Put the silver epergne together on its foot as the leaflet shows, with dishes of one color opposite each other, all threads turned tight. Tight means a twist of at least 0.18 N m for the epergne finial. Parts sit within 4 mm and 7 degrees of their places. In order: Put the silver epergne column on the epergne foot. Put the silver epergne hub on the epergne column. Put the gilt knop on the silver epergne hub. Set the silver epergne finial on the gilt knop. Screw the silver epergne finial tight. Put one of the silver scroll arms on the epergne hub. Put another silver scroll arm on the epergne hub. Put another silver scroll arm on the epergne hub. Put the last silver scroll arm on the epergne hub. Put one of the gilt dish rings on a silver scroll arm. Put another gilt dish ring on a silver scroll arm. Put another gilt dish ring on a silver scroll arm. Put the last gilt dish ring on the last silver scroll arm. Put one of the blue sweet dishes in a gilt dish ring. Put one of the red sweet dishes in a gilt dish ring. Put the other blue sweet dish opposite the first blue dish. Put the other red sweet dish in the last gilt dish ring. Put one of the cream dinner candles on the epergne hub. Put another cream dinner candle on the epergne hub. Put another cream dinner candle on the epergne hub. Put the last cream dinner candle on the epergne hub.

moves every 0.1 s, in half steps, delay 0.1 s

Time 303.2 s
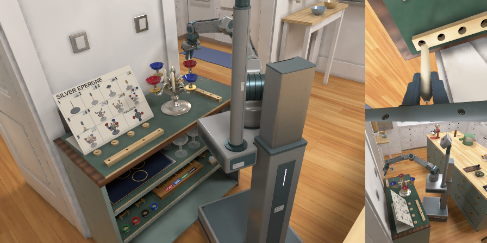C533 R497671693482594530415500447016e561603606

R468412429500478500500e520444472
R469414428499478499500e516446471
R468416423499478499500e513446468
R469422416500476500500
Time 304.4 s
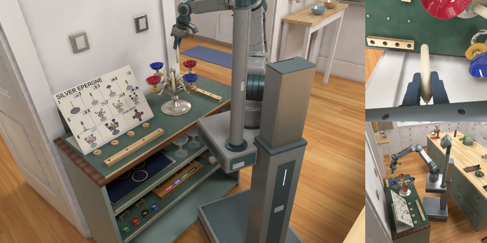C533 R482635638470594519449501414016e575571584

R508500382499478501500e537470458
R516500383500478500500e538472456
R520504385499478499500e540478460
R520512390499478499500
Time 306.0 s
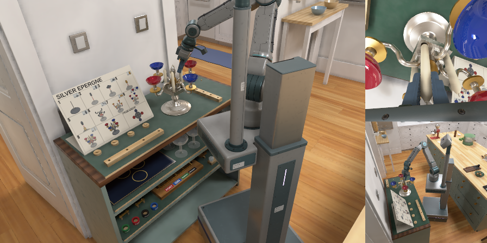C533 R486651595466594509474500403016e585563572

R501512501
R501512501
R500512500
R500512500e499504507
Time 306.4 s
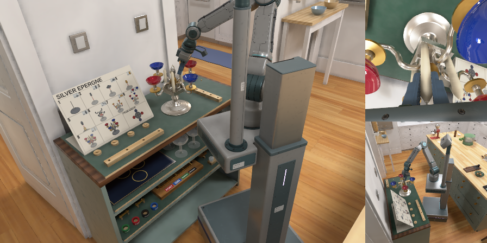C533 R486653595466593509474500403016e585563572

R500514500e499506507
R501514499e497504506
R501514499
R500512500
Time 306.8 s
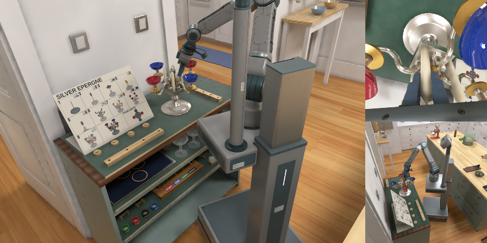C533 R486656595465593509474500403016e584564573

R500512500
R500510500
hold
hold
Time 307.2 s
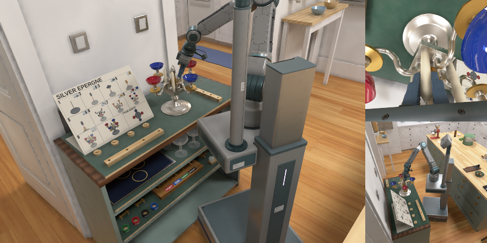C533 R486657595466593509474500403016e583564573

R500500500
hold
hold
hold
hold
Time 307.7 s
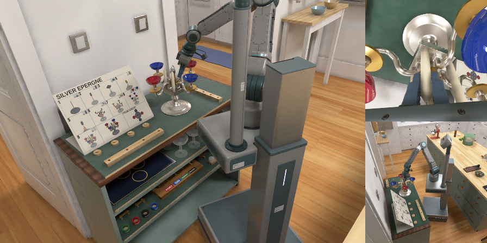C533 R486657595466594509474500403016e583564573

hold
R501500499500500500516
hold
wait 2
R499490501
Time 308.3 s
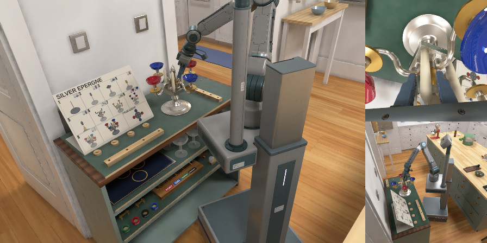C533 R486657595466594509474500403032e583563573

R500468500
R506440500
R517410502498500496500
R534398504497500489500e540494474
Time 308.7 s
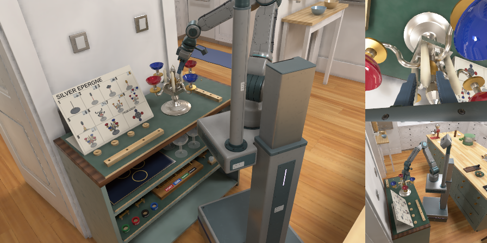C533 R487649595466594509474500403032e586563571

R558400505495500482500e539494473
R577408506495500476500e536494470
R585412508493500475500
R585414508492500473500
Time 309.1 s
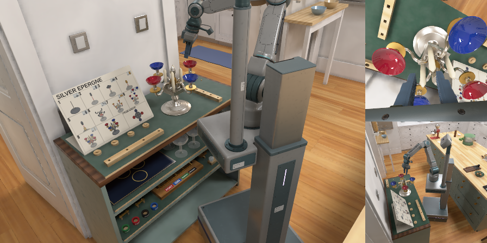C533 R499629596478597506474500403032e594561565

R585414508492500471500
R578420507493500472500
R564436505495500479500
R541458503497502486500
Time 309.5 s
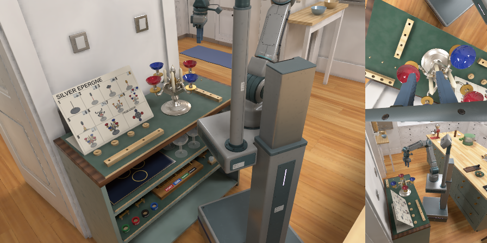C533 R515612597496600501474500403032e597559559

R520480502
R504494501498500496500
hold
R501502501
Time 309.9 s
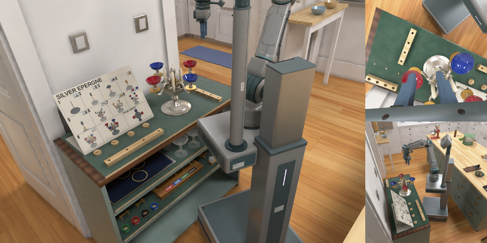C533 R519608597500600499474500403032e597558558

hold
hold
hold
hold
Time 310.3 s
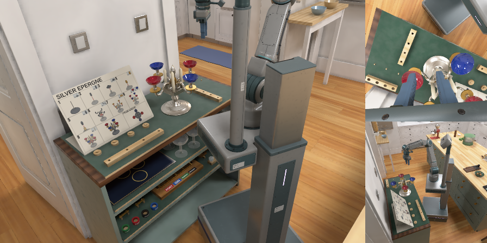C533 R519608597501600499474499403032e596558558

hold
hold
hold
hold
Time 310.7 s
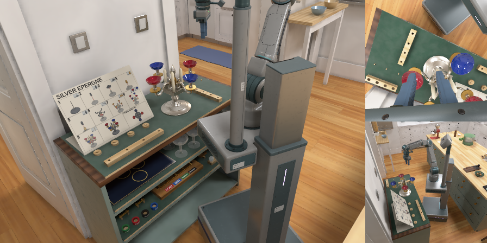C533 R519608597501600499474500403032e596558558

done
